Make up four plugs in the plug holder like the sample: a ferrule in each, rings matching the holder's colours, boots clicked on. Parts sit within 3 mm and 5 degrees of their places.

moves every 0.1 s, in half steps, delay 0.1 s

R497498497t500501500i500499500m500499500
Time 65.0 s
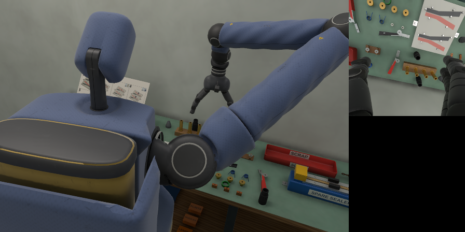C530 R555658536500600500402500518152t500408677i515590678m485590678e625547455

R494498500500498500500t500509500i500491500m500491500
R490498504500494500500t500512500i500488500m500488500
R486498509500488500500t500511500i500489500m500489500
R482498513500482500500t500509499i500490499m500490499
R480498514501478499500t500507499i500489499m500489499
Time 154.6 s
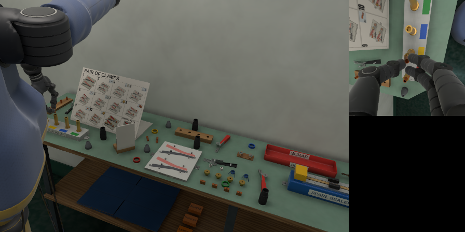C530 R357686575515597520464524410000t500487676i515511678m485507677e434547578

R499510499
R497506497
hold
R500502497
R499502496
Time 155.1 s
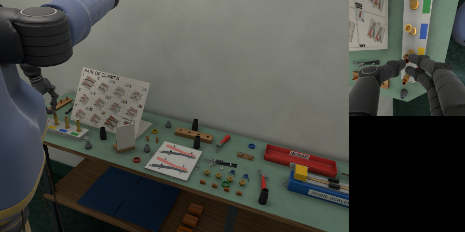C530 R357688575516597520465524410000t500487676i515511678m485507677e432549578

R499502496499500501500
R499500501490500504500
R501500507479500507500t500503500i500494498
R504498510472500512500
R504498510470500513500e559512491
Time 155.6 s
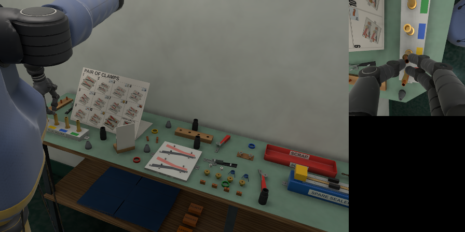C530 R357689576512599510464513408000t500486676i515511678m485507677e438550578

R501498504480500509500
hold
hold
hold
R500508503493500504500
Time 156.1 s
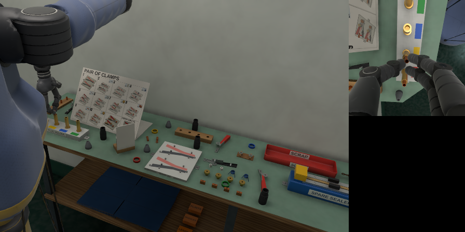C530 R357689577507600498464501407000t500486677i515511678m485507677e446551577

R503518506486500506500
R504514504489500503500t500504498i500493498m500499500
R499504499496500501500
hold
R497498497
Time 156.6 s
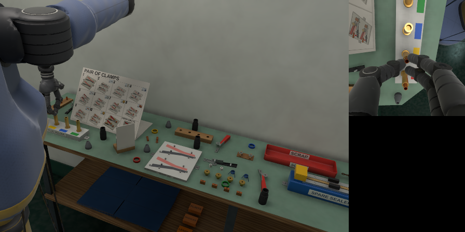C530 R358692578504599491464493407000t500487676i515510678m485506677e448555576

Rt500503499i500495498
Rt500501500i500498499
Rt500499500i500501500m500501500
Rt500498500i500502500m500503500
Rt500496500i500503500m500504500
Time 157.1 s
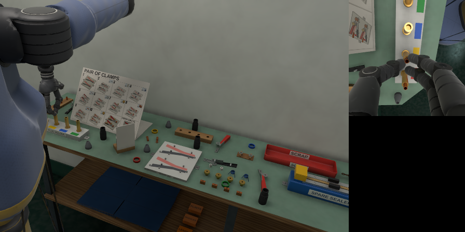C530 R358692578504599491464493407001t500486677i515512679m485506677e448555576

Ri500503500m500504500
hold
Rt500500499i500503500m500505501
Rt500501500i500502499m500505501
Ri500501499
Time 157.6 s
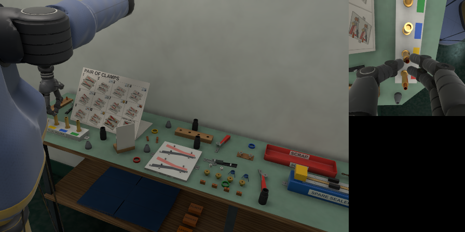C530 R358692578504599491464493407008t500483676i515515679m485512677e448555576

hold
hold
R499476499t500496500i500504500m500505500
R499458499
R494452509
R493460521
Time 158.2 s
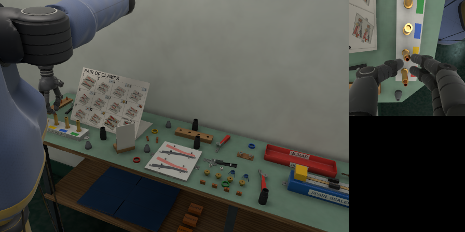C530 R358688578504600491464493407015t500481677i515518678m485518678e449552576

R485472547500498500500
R479486572500494500500e469488506
R472502594500492500500e452498509
R468512609500492500500e442506510
R468522615500490500500e434518510
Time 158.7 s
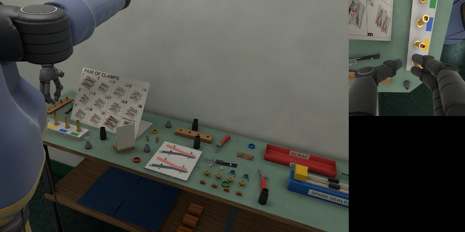C530 R353683594504599491467493406018t500479677i515520678m485520678e443548577

R468522618503488500500e427524509
R470524616504488501500e421528506
R470524613504490501500e412530503
R471524606503492500500e405534505
R472524594503494500500e404542498
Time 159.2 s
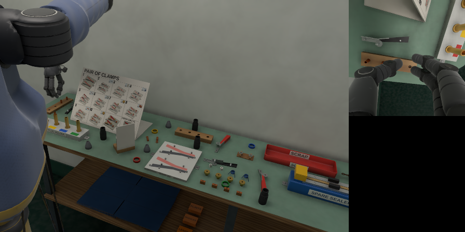C530 R345690625504599490476491403018t500479677i515520678m485520678e423553579

R479526572504494501500e419542494
R486528548e441540495
R493530527e459536496
R497532506e475536497
R500514500e487520499
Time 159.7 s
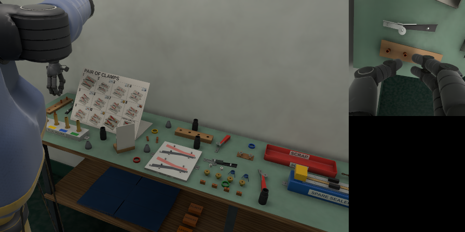C530 R340698643504599490480491402018t500479677i515520678m485520678e404562578

Re489514500
hold
hold
R500518497
R500536497
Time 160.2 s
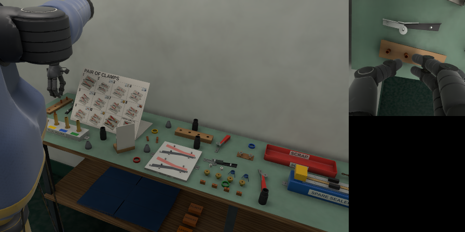C530 R340700643504600491480492402018t500479677i515520678m485520678e404563578

R499540496
R499530496
R500514497
R500502497
hold
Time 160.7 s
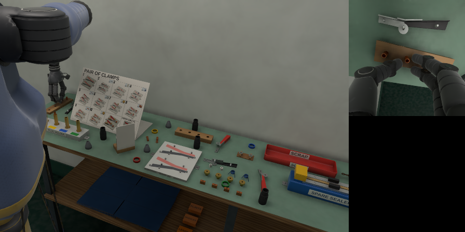C530 R340709643504600491480492402018t500479677i515520678m485520678e402570577

hold
Rt500505500i500496500m500497500
Rm500496500
Rt500505500i500495500
Rt500505500i500495500m500496500
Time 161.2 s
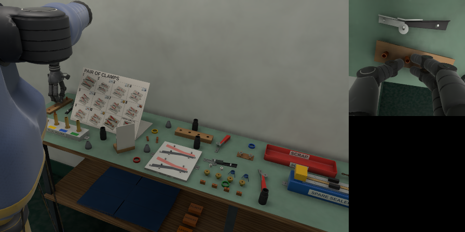C530 R340709643504600492480492402011t500483677i515517678m485517678e402570577

Rt500505500i500495500m500496500
Rt500505500i500495500m500496500
Rt500501500i500499500m500496500
Ri500500499m500496500
Ri500500499m500496500
